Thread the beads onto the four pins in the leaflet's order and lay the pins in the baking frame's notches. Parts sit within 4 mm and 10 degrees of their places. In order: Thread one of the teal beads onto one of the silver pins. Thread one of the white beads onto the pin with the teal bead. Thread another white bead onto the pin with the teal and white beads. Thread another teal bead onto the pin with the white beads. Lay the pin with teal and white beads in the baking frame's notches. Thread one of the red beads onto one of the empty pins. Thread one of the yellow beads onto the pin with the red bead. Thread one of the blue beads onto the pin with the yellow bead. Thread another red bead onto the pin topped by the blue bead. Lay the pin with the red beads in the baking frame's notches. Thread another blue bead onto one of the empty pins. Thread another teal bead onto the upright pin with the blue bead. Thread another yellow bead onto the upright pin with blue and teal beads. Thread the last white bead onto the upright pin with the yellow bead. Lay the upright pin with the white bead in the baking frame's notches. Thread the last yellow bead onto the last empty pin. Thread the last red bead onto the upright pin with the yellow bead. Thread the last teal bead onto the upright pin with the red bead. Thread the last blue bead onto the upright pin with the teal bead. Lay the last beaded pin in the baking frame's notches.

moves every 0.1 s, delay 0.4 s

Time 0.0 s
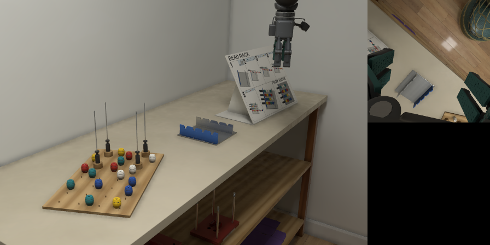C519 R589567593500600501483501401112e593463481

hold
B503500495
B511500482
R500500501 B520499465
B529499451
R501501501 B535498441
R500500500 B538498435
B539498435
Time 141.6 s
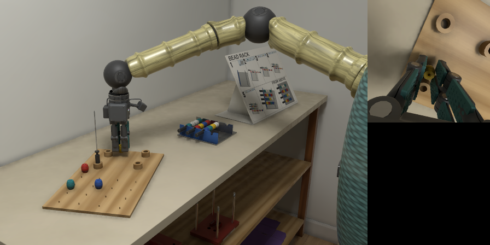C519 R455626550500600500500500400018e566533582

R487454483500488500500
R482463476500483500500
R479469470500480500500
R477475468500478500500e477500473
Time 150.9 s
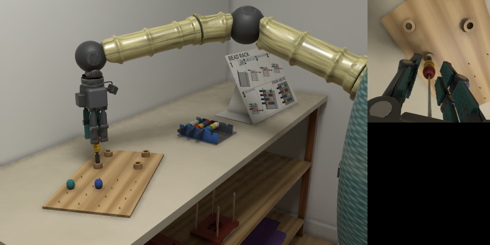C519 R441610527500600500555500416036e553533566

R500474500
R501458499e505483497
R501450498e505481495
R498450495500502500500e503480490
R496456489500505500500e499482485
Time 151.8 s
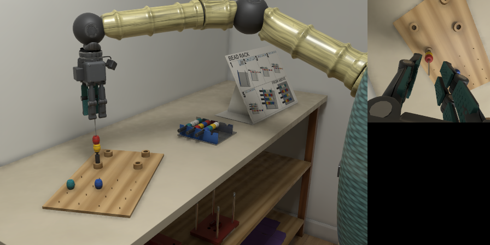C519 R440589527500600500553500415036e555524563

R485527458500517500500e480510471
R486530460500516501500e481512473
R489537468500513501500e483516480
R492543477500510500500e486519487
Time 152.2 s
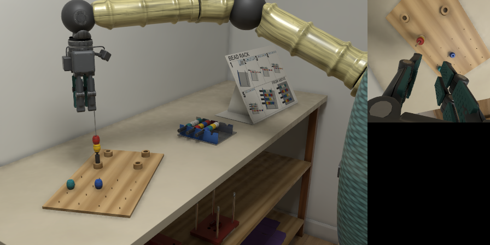C519 R436584514500600500537500407036e550521553

R496538488e490517494
R498527495500502501500e496511500
R501513498
R501503500
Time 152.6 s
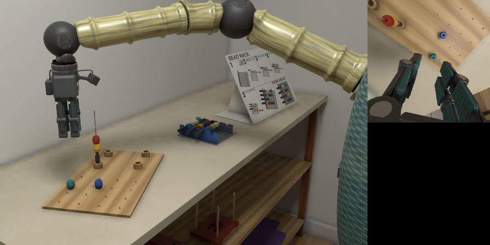C519 R430597497500600500514500401036e542527541

hold
hold
R500512500
R500525500
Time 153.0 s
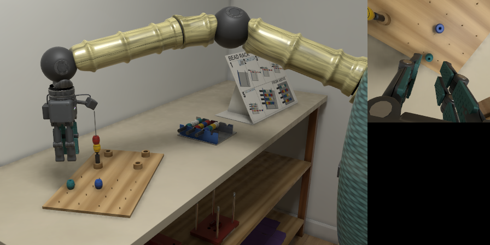C519 R429610494500600500509500400036e539532540

R500538499
R500543499e494523503
R500536499
R500524500
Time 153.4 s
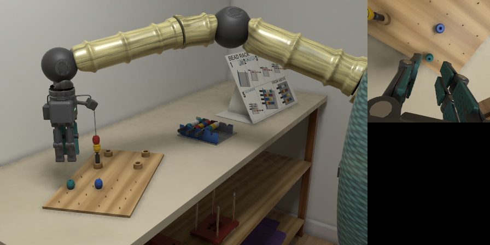C519 R429611494500600500509500400036e539533540

R500510500
R501504499
hold
hold
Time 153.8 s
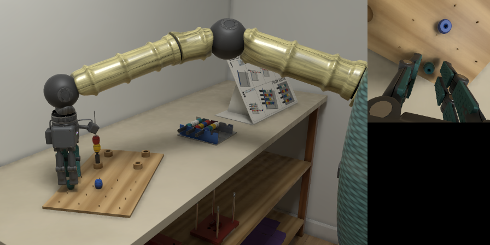C519 R429628494500600500510500400036e536541541

R500499500500500500464
hold
R500500500
hold
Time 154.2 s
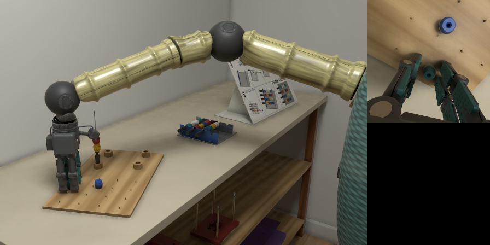C519 R429631494500600500510500400036e536542541

hold
hold
R500490500
R500479500
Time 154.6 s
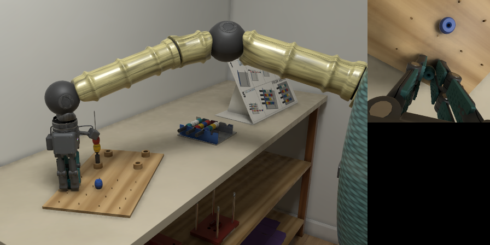C519 R429631494500600500510500400019e536542541

R501465500e504484500
R501456500e506481500
R502452504500501499500e507479500
R503452508500502499500e509478502
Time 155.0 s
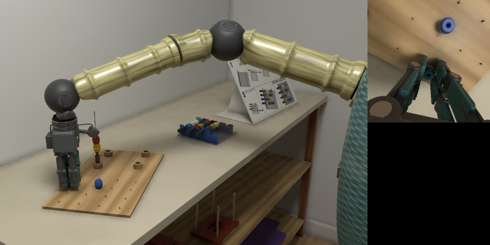C519 R429628494500600500510500400019e536541541

R505455516500505500500e512477508
R508460524500507500500e515479513
R510466531499509500500
R512471536500510499500
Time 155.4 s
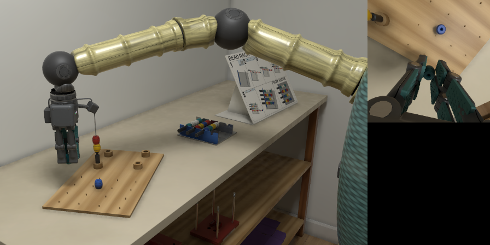C519 R429609495500600500509500400019e539533541

R512474538500511499500
R512475538500511500500e518487521
R512476537500510500500e518489520
R512478535500510499500e517490517
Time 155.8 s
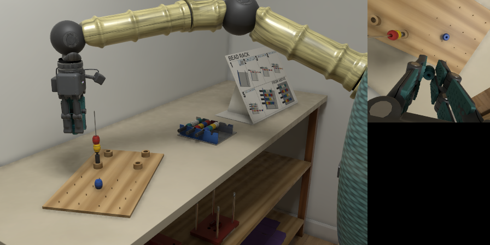C519 R433593506499600500497500400019e545524546

R509482527500508499500
R505487518500505500500
R502494508
hold
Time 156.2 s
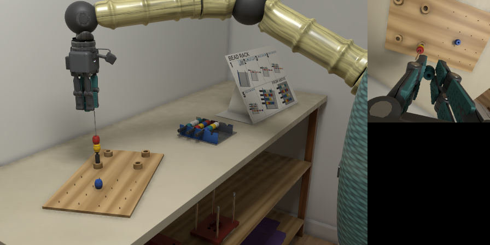C519 R438583523500600500481500402019e553517555

hold
hold
R501509496
R501517493
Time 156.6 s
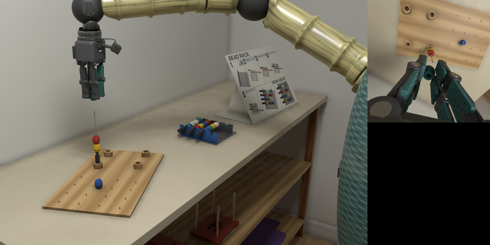C519 R440578529500600499475499403019e557514559

R501518494
R501516497
R501518499e497509504
R500523500e497512506
R499533500e495514505
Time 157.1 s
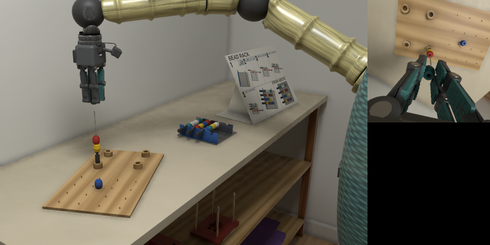C519 R440582528500600500475500403019e557515559

R500539500e495515505
R500534499e495514504
R500522500500500500517e497509503
R501511500e498505502
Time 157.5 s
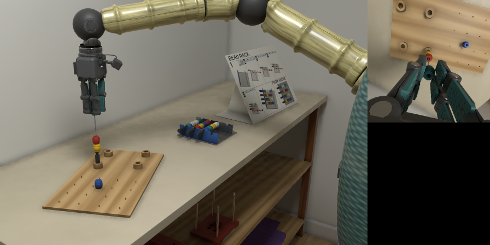C519 R441590527500600500475500403019e556519560

hold
hold
hold
R500500500
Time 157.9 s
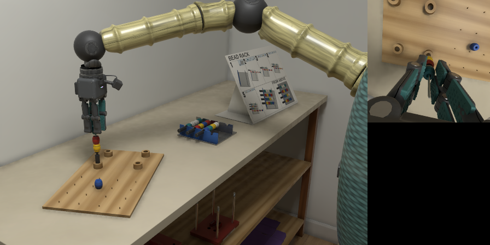C519 R441604527500600500475500403023e554524562

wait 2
R500490499
R500478499
R500464499e505486496
R501456499e505484494
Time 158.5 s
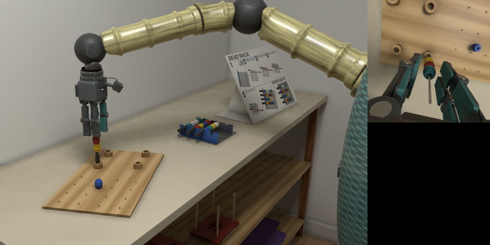C519 R441605527500600500475500403036e554525562

R501457498501501500500e505483493
R502464493501503500500
R504479483500505500500
R506494472500508500500
